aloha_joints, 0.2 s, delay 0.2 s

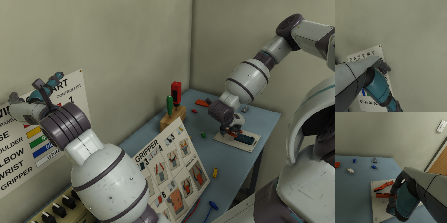R joints 90 59 -126 116 56 -96 -160, 444 -454 40, 24 -21 -95, -58 -82 4, 1, tips 24 42 133, 27 70 136, 9 56 79. L joints 36 10 10 114 33 -67 98, 781 247 496, 64 -77 9, -72 -55 43, 119, tips 21 14 152, 30 -130 154, 6 -130 154. Torso joints 561. Base. Camera 83 677 868, 45 -72 -52, -85 -53 0
[0.636, 0.175, 0.172, 1.992, 0.578, -1.175, 1.712, 1.00, 0.021, 0.014, 0.152, 0.030, -0.130, 0.154, 0.006, -0.130, 0.154, 1.568, 1.035, -2.203, 2.018, 0.977, -1.679, -2.795, 0.01, 0.024, 0.042, 0.133, 0.027, 0.070, 0.136, 0.009, 0.056, 0.079, 0.561, 0.000, 0.000, 0.000]

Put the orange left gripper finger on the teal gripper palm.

[0.634, 0.175, 0.172, 1.991, 0.579, -1.173, 1.711, 1.00, 0.021, 0.013, 0.152, 0.030, -0.130, 0.154, 0.006, -0.130, 0.154, 1.563, 1.012, -2.237, 2.009, 0.941, -1.649, -2.806, 0.00, 0.026, 0.048, 0.131, 0.028, 0.064, 0.133, 0.009, 0.056, 0.079, 0.562, 0.000, 0.000, 0.000]
